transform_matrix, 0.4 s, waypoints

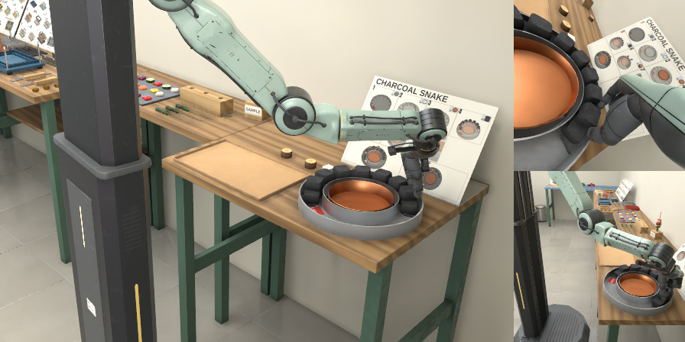R 670 -287 70, 14 -11 -98, 60 80 0, 32, tips 19 22 149, 19 91 150, 8 54 76, -13 52 68. Base. Camera -647 -1196 836, 57 70 -43, 78 -63 3
matrix: -0.784 0.604 0.141 0.670 0.594 0.797 -0.110 -0.287 -0.179 -0.003 -0.984 0.070; gripper: 0.032; thumb: 0.019 0.022 0.149; index: 0.019 0.091 0.150; middle: 0.008 0.054 0.076; ring: -0.013 0.052 0.068
base: 0.000 0.000 0.000

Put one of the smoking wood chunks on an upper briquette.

matrix: -0.776 0.618 0.130 0.665 0.609 0.786 -0.101 -0.252 -0.164 0.001 -0.986 0.118; gripper: 0.029; index: 0.019 0.090 0.150; middle: 0.008 0.052 0.087; ring: -0.013 0.050 0.076
